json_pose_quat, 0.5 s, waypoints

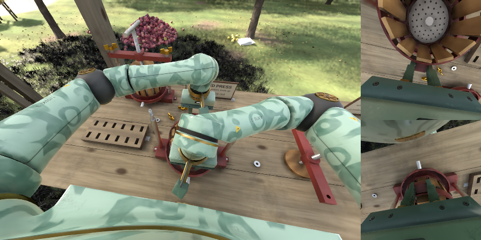R 254 -2 966, 2 0 -100, 0 100 0, 28. L 456 -2 965, 1 0 -100, -1 100 0, 28. Base. Head 9 54. Camera 137 11 1368, 58 9 -81, 15 -99 0
{"right": {"position": [0.254, -0.002, 0.966], "rotation": [0.011, -0.002, 1.000, 0.002], "gripper": 0.028}, "left": {"position": [0.456, -0.002, 0.965], "rotation": [0.006, -0.003, 1.000, -0.001], "gripper": 0.028}, "base": [0.000, 0.000, 0.000], "head": [0.152, 0.941]}

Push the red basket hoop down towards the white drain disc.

{"right": {"position": [0.254, -0.003, 0.966], "rotation": [0.008, -0.003, 1.000, 0.001], "gripper": 0.042}, "left": {"position": [0.455, -0.002, 0.965], "rotation": [0.005, 0.003, 1.000, -0.004], "gripper": 0.042}, "head": [0.149, 0.942]}
